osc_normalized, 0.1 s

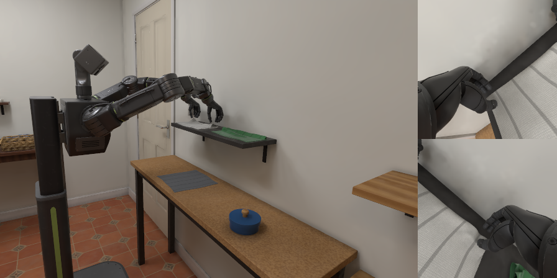R 656 -181 348, 0 0 -100, 100 -1 0, 23, tips 13 21 105, 17 57 105, 4 57 105, -11 58 102, -23 59 92. L 657 20 349, 0 0 -100, -100 1 0, 23, tips 13 -21 105, 17 -57 105, 3 -57 105, -11 -57 102, -24 -59 92. Base. Camera -125 -1242 519, 57 80 -20, 82 -57 3

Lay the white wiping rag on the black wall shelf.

[-0.047, 0.007, 0.002, 0.000, 0.000, 0.000, 0.42, 0.000, 0.000, 0.000, 0.000, 0.000, 0.000, 0.000, 0.000, 0.000, 0.000, 0.000, 0.000, 0.000, 0.000, 0.000, -0.052, -0.009, 0.003, 0.000, 0.000, 0.000, 0.43, 0.000, 0.000, 0.000, 0.000, 0.000, 0.000, 0.000, 0.000, 0.000, 0.000, 0.000, 0.000, 0.000, 0.000, 0.000, 0.000, 0.000, 0.000]
